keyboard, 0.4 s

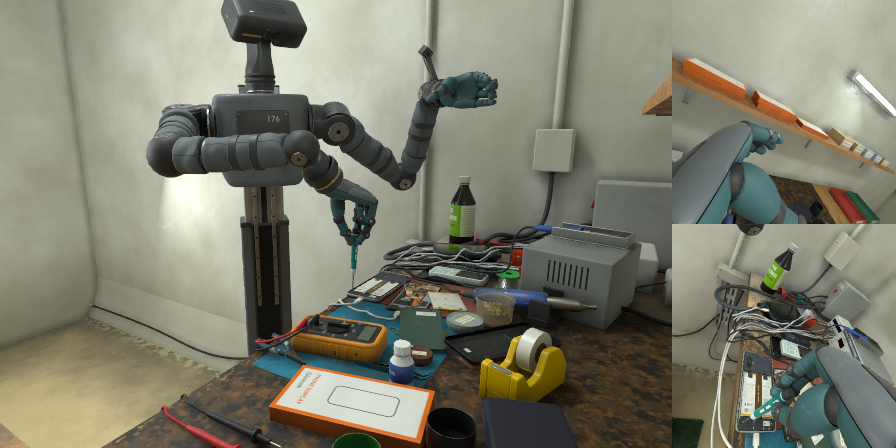R 33 216 841, 7 99 11, 83 -12 55, 1, tips 15 38 124, 25 56 126, 6 53 125, -11 43 56, -22 42 51. L 250 -69 923, -39 24 -89, -87 23 44, 96, tips 15 12 123, 21 -106 124, 4 -106 125, -13 -107 122, -28 -104 102. Camera 342, 0 22 98, 100 1 0

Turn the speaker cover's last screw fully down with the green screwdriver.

R> a1 f4 x1
